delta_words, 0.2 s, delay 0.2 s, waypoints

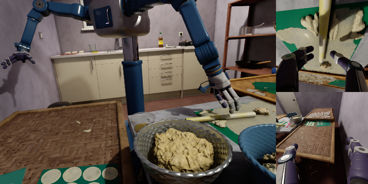R -718 73 975, 36 37 -86, -93 3 -38, 126, tips 0 -75 146, 12 74 147, -12 74 147. L 348 266 603, 40 91 -8, -8 13 99, 43, tips 0 30 146, 12 -30 147, -12 -30 147. Camera 321, -2 29 96, 100 6 0

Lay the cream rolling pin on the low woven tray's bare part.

R right 1 near 1 tipaway 0i500500500m500500500 L right 12 down 27 near 2 cw 1 close 16t500494500i500505499m500505499
